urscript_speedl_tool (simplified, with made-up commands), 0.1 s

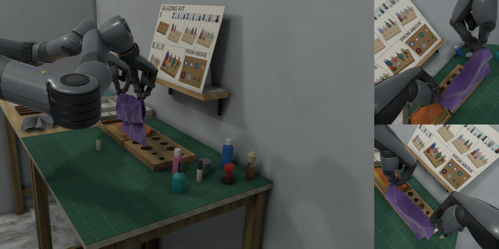R -135 262 1069, -1 100 0, 69 1 73, 0, tips 15 41 124, 23 47 123, 6 50 124, -14 43 56. L -225 286 1208, -1 100 1, -93 0 -38, 0, tips 16 -43 124, 24 -57 124, 6 -55 126, -14 -43 56. Base. Camera 531, 1 32 95, 100 -5 0

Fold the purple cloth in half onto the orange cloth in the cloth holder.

right: speedl(in_tool([0.131, 0.078, 0.003, 0.00, 0.00, 0.00]), a=5)
right: rq_move(255)
right: set_thumb([0.000, 0.000, 0.000])
right: set_index([0.000, 0.000, 0.000])
right: set_middle([0.000, 0.000, 0.000])
right: set_ring([0.000, 0.000, 0.000])
left: speedl(in_tool([-0.148, -0.018, 0.003, 0.00, 0.00, 0.00]), a=5)
left: rq_move(255)
left: set_thumb([0.000, 0.000, 0.000])
left: set_index([0.000, 0.000, 0.000])
left: set_middle([0.000, 0.000, 0.000])
left: set_ring([0.000, 0.000, 0.000])
set_base([0.000, 0.000, 0.00])
